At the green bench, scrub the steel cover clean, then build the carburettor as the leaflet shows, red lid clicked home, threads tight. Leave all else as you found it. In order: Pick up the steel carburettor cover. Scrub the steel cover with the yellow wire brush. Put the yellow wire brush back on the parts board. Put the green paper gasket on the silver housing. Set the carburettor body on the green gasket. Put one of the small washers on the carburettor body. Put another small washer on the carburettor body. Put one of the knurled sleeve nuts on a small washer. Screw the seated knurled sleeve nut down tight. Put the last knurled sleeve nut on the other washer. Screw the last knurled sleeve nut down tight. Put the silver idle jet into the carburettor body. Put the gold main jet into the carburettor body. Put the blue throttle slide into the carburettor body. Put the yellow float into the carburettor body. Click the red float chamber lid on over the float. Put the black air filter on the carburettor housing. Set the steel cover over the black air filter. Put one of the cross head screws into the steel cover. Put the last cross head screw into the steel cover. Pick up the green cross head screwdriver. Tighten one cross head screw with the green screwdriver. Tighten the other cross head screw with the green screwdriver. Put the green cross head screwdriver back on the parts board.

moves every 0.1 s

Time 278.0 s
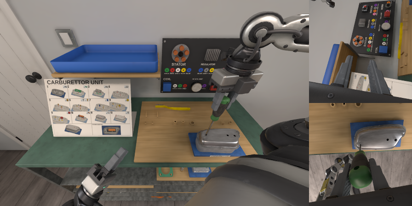C540 R555562320501600500596499528032e615509280 L475593301560470574500593537030e393564232 E467540

R499501500500440500500
R500500500500440500500
R500500500500441500500
R500500500500441501500
R500500500500440501500e502512502
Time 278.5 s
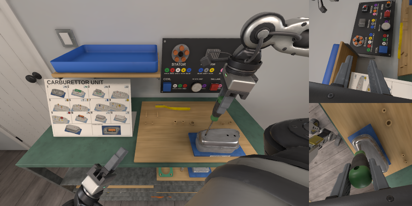C540 R555562320500600501530499595032e616514281 L475593301560470574500593537030e393564232 E467540

R500500500500440500500
R500500500500440500500
R500500500500441500500
R500500500500441501500
R500500500500440500500
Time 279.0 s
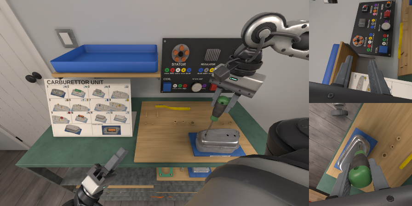C540 R555562320498600500423499563032e616518282 L475593301560470574500593537030e393564232 E467540

R500501500500444500500
R500505500500464500500
R500509500500490500500
R500507499500522500500e501500497
R500503499500546500500
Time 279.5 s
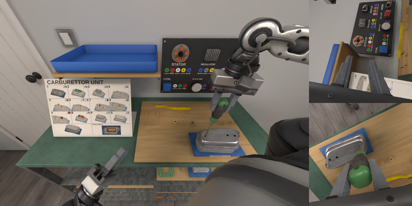C540 R555564320499600499402499520032e617519283 L475593301560470574500593537030e393564232 E467540

R500503500500558500500
R500503500500561500500
R500503500500561500500
R500503501500560500500e500495498
R500503501500560500500
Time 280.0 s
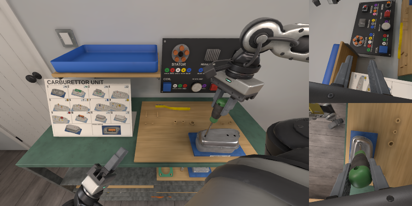C540 R555564320499600501467499594032e616516281 L475593301560470574500593537030e393564232 E467540

R500503501500561500500
R500503500500561499500
R500503500500561499500
R500503500500561500500e498493499
R501503500500561500500
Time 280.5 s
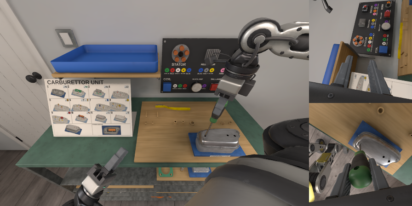C540 R555564320500600501568499573032e616512281 L475593301560470574500593537030e393564232 E467540

R501503500500561499500
R500503500499561499500
R501503500499561499500
R501503500499561499500
R501503500499561499500e496488498
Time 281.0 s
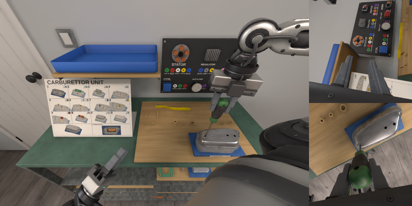C540 R555564320500600500593499463032e614506279 L475593301560470574500593537030e393564232 E467540

R500503500499560499500
R500503499499560499500
R500503499500561499500
R500503499499561500500e494484494
R500503500499557500500
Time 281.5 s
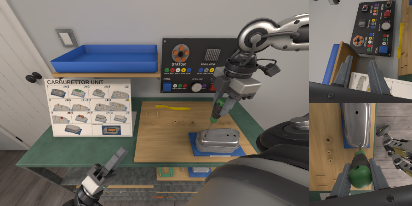C540 R555564320500600499522499402032e611498277 L475593301560470574500593537030e393564232 E467540

R500503500499537500500
hold
hold
hold
R500497499
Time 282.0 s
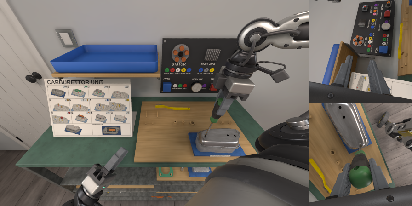C540 R555564320500600499479499402032e610495276 L475593301560470574500593537030e393564232 E467540

R500493499500497500500
R500492500500477500500
R500496500500454500500
R500499501500443500500
R500500500500441500500e509522508
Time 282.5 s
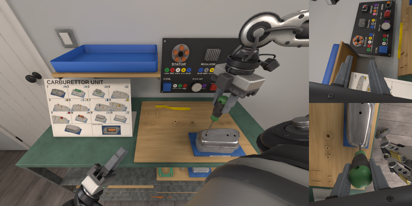C540 R555562320500600499543499410032e612500277 L475593301560470574500593537030e393564232 E467540

R500500500500441501500
R500500500500440500500
R500500500501440500500
R500500500500440500500
R500500500500441500500
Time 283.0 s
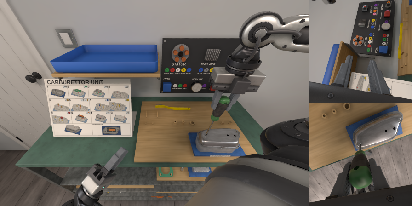C540 R555562320501600500600499496032e615509280 L475593301560470574500593537030e393564232 E467540

R500500500500441501500
R500500500500440501500
R500500500500440500500
R500500500501441500500e501512504
R500500500500441500500
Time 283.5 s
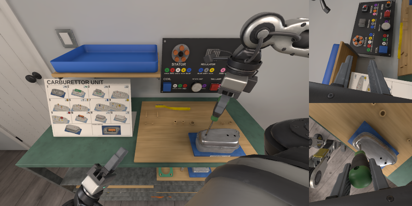C540 R555562320500600501550499586032e616514282 L475593301560470574500593537030e393564232 E467540

R500500500500440501500
R500500500500440500500
R500500500500440500500
R499500500500440500500
R500500500500441501500
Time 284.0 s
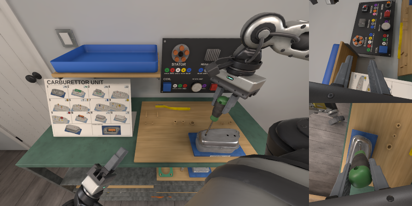C540 R555562320499600500446499584032e616518283 L475593301560470574500593537030e393564232 E467540

R500500500500441501500e501509502
R500500500500440500500
R500501500501444500500
R500505500500465500500
R500509499500490500500
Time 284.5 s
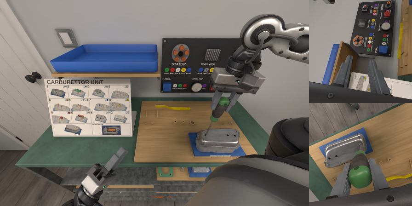C540 R555563320498600500401498517032e617521283 L475593301560470574500593537030e393564232 E467540

R500507500500521500500
R500503500500546500500
R500503500500558500500e499495498
R500503500500560500500
R500503501500561500500
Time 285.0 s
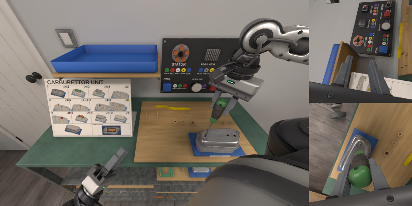C540 R555564320499600501438499578032e617519282 L475593301560470574500593537030e393564232 E467540

R500503501499561500500
R500503501500561500500e499495499
R500503500500561500500
R500503500500561500500
R500503500500561500500
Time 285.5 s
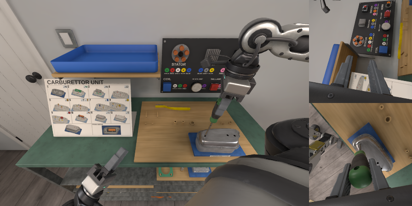C540 R555564320500600501551499586032e616515282 L475593301560470574500593537030e393564232 E467540

R500503500500560499500e499494500
R500503500499560499500
R500503501499561500500
R501503500500561500500
R500503500500561500500e498492498
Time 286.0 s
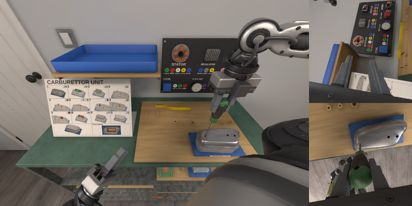C540 R555564320500600500600500495032e615511281 L475593301560470574500593537030e393564232 E467540

R500503500499561499500
R500503500499561500500
R500503500500561500500
R500503500500560499500e497488497
R500503500499560499500
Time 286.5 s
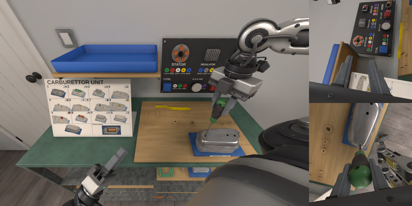C540 R555564320500600499543499410032e614505279 L475593301560470574500593537030e393564232 E467540

R500503500499561500500
R500502500500557500500
R500497500500537500500
R500493500499511500500
R500492500500481500500e504509503
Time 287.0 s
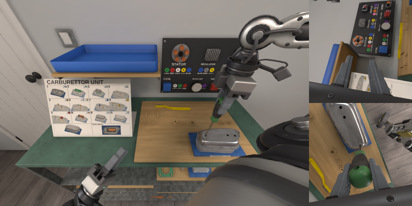C540 R555562320500600498484498401032e612499276 L475593301560470574500593537030e393564232 E467540

R500496500500458500500
R500499500500447500500
R500500501500445500500
R500500500500445500500
R500500500500445500500
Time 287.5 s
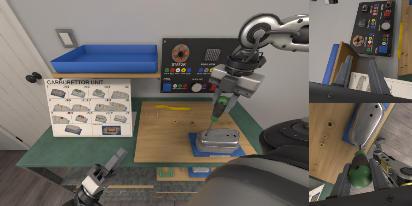C540 R555562320501600499564498423032e614507280 L475593301560470574500593537030e393564232 E467540

R500500500501445501500e503515504
R500500500500445501500
R500500500500445500500
R500500500500445500500
R499500500501445500500
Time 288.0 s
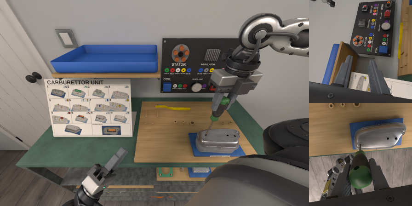C540 R555562320501600500597499523032e616513282 L475593301560470574500593537030e393564232 E467540

R500500500500445500500
R500500500500445501500e502510501
R500500500500445501500
R500500500500445500500
R500501500500449500500
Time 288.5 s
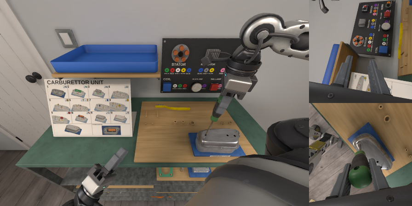C540 R555562320500600501533499594032e616517283 L475593301560470574500593537030e393564232 E467540

R500505500500468500500
R500509499500488500500
R500507499
R500503500500500500500
hold
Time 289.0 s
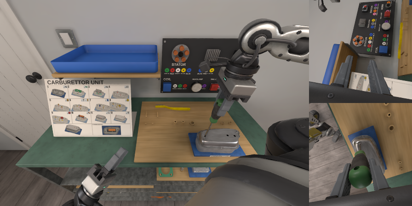C540 R555564320500600501514499599032e616517282 L475593301560470574500593537030e393564232 E467540

hold
R500503500500516500500
R500503500500533500500
R500503500500540500500e500498499
R500503500500541500500
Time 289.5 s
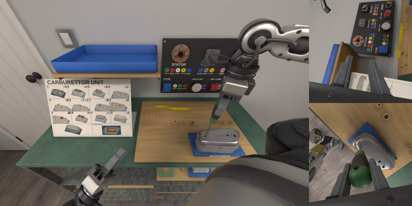C540 R555564320500600501555499584032e616516282 L475593301560470574500593537030e393564232 E467540

R500503500499541500500
R500503500499541500500
R500503500500541500500
R500503500500542500500
R500503500499542500500
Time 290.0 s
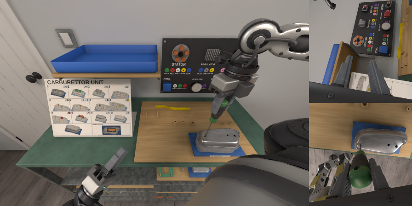C540 R555564320500600501596499526032e616513281 L475593301560470574500593537030e393564232 E467540

R500503501499542500500e499496500
R500504500500542500500
R500504500500541500500
R500504500500532500500
R500504501499523500500
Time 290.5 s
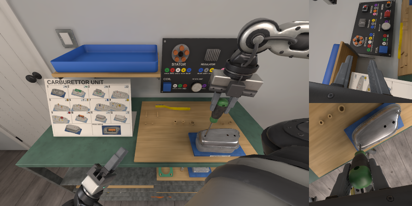C540 R555564320501600500595499469032e615511281 L475593301560470574500593537030e393564232 E467540

R500504501499518500500
R501504500500517500500
R500500500500497500500
R500500501
R500500501
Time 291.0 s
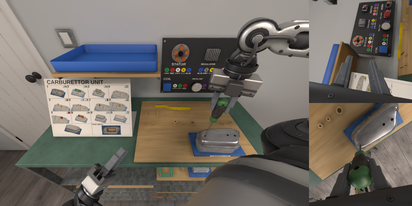C540 R555564320501600499592499462032e615510281 L475593301560470574500593537030e393564232 E467540

hold
hold
R501490500500498500500
R504482501500492500500
R510483502500475500500
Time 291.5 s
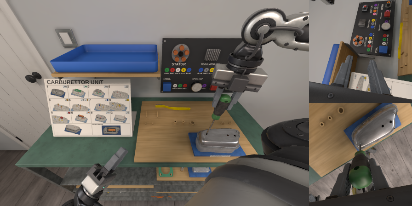C540 R556560320501600500594499466032e615510280 L475593301560470574500593537030e393564232 E467540

R516489503500457500500
R520493503500447500500
R521494503500444500500e506512487
R521495503500443500500
R521495504500442500500
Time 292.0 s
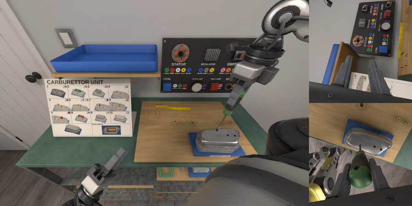C540 R567556322500600500578499562032e618514274 L475593301560470574500593537030e393564232 E467540

R521496504500443500500
R521497503501443500500
R521499503501443500500
R522500503500443499500e503513492
R521501504500442499500
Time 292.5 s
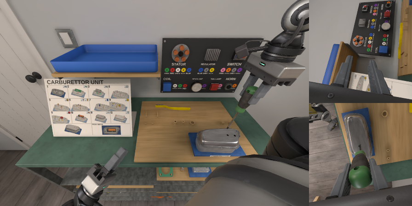C540 R578555324500600501487499599032e619520268 L475593301560470574500593537030e393564232 E467540

R521502504500443500500
R521503503500444500500e501502489
R520504503500445500500e500496489
R520504503500445499500e498485487
R520504503500445499500e498485487
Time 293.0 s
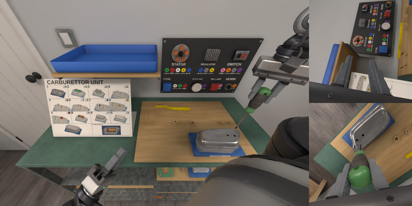C540 R588557325499600500414499550032e619520262 L475593301560470574500593537030e393564232 E467540

R516503502500454500500e499494493
R512503502500466500500
R508502502500479500500
R503501501500490500500
R500500500
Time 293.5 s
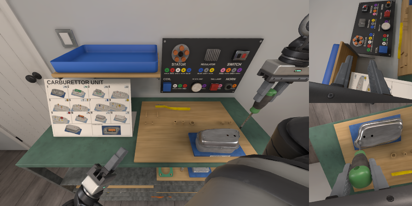C540 R594558326499600500400499498032e619519261 L475593301560470574500593537030e393564232 E467540

hold
R500499500
hold
R500500500
R500505500500499500500
R500511500
R500513500
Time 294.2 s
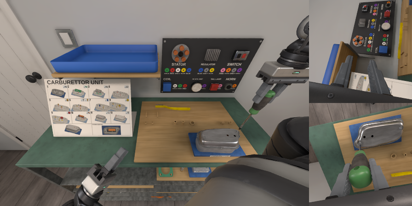C540 R593560326499600500400499497032e619519260 L475593301560470574500593537030e393564232 E467540

R500511500500502500500
R500507500500516500500
R500504500500532500500
R500502500500541500500e499495498
R500502500500543500500
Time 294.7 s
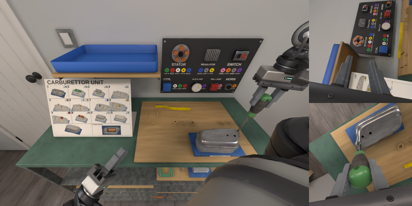C540 R594564326499600500406499534032e619517259 L475593301560470574500593537030e393564232 E467540

R500502500500543500500
R500502500500543500500
R500502500500543500500e498494500
R500502500500543500500
R500502500500543500500
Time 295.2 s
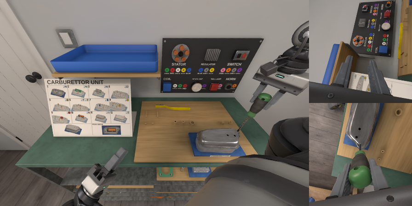C540 R594563326500600501458499591032e618514258 L475593301560470574500593537030e393564232 E467540

R500502500500544500500
R500501500500548500500e498493499
R500501500500552500500
R500501500500554500500
R500502500500555500500
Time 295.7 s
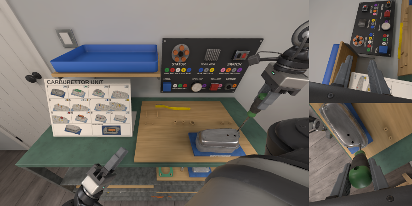C540 R594563326500600501544499590032e617508257 L475593301560470574500593537030e393564232 E467540

R500501500500555500500
R500501501500555500500e496488501
R500501501500555500500
R500501500500555500500
R501501500500555500500
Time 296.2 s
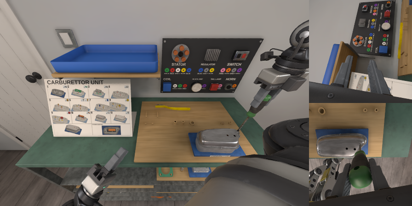C540 R593564326501600500598499521032e614501257 L475593301560470574500593537030e393564232 E467540

R501501500500555500500
R500501500500555500500e494488502
R500501500500554500500e499499501
R500501500500554500500
R500501500500555500500e500501502
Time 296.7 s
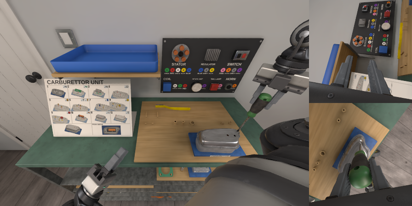C540 R594564326500600500564500423032e611496258 L475593301560470574500593537030e393564232 E467540

R500501500500555500500e500500502
R500501501500555500500e502504502
R500501500500555500500e499499501
R500501500500555500500e499499501
R500501500500555500500e499498500
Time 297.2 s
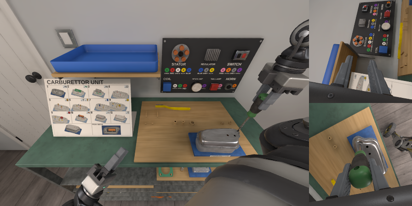C540 R594564326500600500469500405032e612496258 L475593301560470574500593537030e393564232 E467540

R500501500500552500500
R500501500500535500500
hold
hold
hold
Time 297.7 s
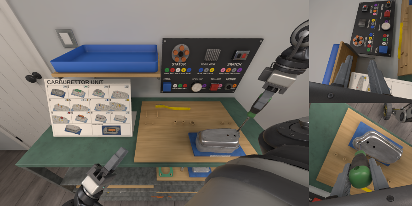C540 R593564326500600500426500432032e610493258 L475593301560470574500593537030e393564232 E467540

R500496500
R500492500500496500500
R500492500500476500500e505510499
R501496500500454500500e510519500
R501499501500442500500
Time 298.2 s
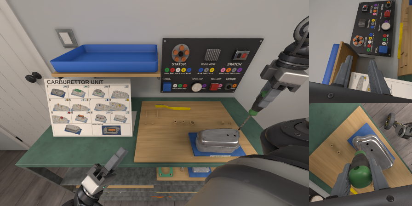C540 R594561326500600500463500407032e612497257 L475593301560470574500593537030e393564232 E467540

R500500501500441500500
R500500500500441500500
R500500500500441500500e507517502
R500500500500440499500
R500500500500440499500
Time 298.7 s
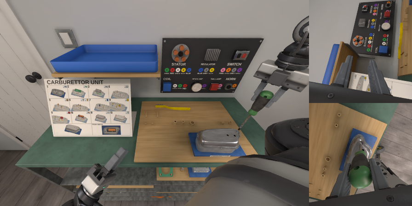C540 R593561326501600500556500417032e616505258 L475593301560470574500593537030e393564232 E467540

R500500500500441500500e505515501
R500500500500441500500
R500500500500440500500
R500500499499440500500e504514502
R499500500500440500500
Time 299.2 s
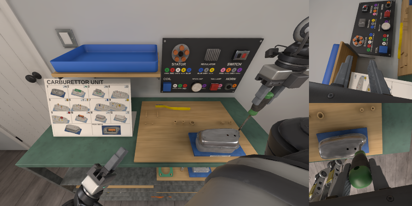C540 R594561326501600500598499522032e618512259 L475593301560470574500593537030e393564232 E467540

R500500500500441500500
R500500500500441500500
R500500500500440500500e502511503
R500500500500440500500
R500500500500440500500e502512503
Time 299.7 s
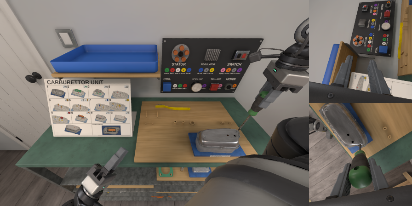C540 R594562326500600501526499596032e619518259 L475593301560470574500593537030e393564232 E467540

R499500500499440500500
R500500500499441500500e500498500
R500500500500441500500
R500500500500444500500
R500505500500464500500
